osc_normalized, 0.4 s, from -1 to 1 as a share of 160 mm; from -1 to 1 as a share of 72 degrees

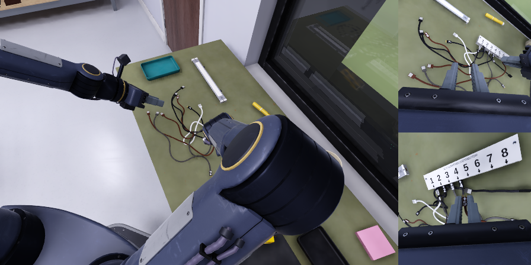R 552 -255 63, 43 1 -90, -78 -50 -37, 9. L 563 -21 157, 51 -55 -67, -43 -83 36, 24. Camera 164 -292 702, 52 16 -84, 33 -94 3

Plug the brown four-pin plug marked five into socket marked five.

[-0.001, -0.016, -0.128, -0.374, -0.032, 0.063, 1.00, -0.023, 0.302, -0.008, 0.173, -0.150, -0.060, 0.57]
